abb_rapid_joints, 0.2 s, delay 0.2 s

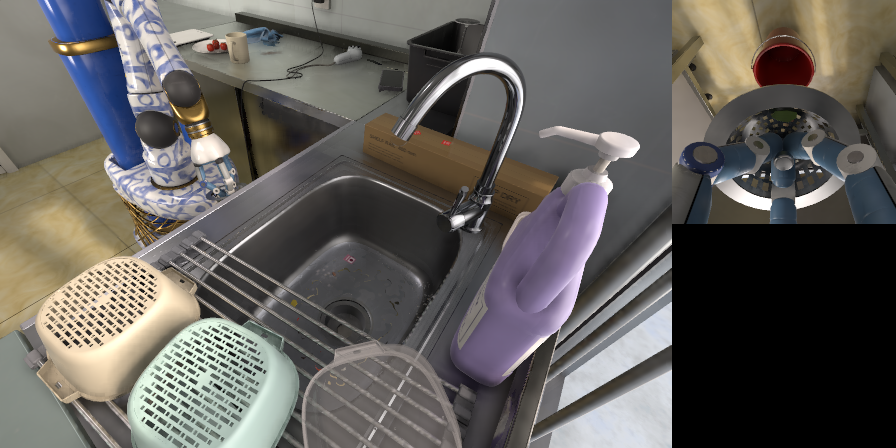R joints 44 -15 35 137 15 36 -71, 399 -29 721, 35 -5 -94, 59 79 18, 2, tips 0 -10 145, 7 3 145, -8 4 145. Torso joints 212. Base. Camera 1000 -368 1234, -43 57 -70, 79 61 2
MoveAbsJ [44.3,-15.2,35.0,136.5,15.4,36.3,-71.1], vmax, fine, tool0;
g_MoveTo 1.9;
Set_thumb [0.0,-9.6,145.1];
Set_index [7.5,3.5,145.4];
Set_middle [-8.0,4.0,145.5];
Set_torso [212.2];
Set_base [0.0,0.0,0.0];

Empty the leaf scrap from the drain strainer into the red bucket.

MoveAbsJ [46.4,4.7,34.2,135.5,12.3,24.7,-69.7], vmax, fine, tool0;
g_MoveTo 0.0;
Set_thumb [0.0,-3.6,142.1];
Set_index [0.4,-0.5,141.4];
Set_middle [-0.3,-1.1,140.8];
Set_base [-0.1,0.0,0.0];
